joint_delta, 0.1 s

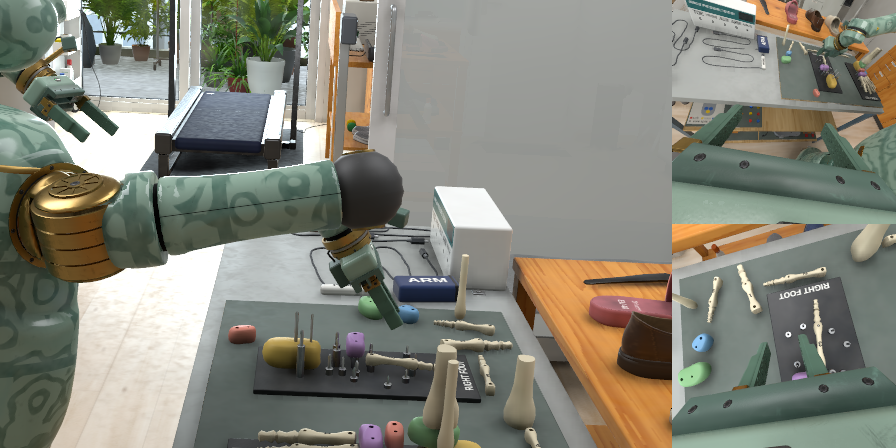R joints 114 43 -115 104 -146 99 80, 575 -300 92, 38 -38 -84, -71 -70 0, 40. L joints 50 79 -16 116 -82 80 -47, 462 284 279, 37 -73 -57, -85 -51 9, 110. Torso joints 274. Base. Camera -525 -1144 635, 72 63 -28, 67 -74 6

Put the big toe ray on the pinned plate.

R468490517390513409417500 L501499500500499501500500 B500500500
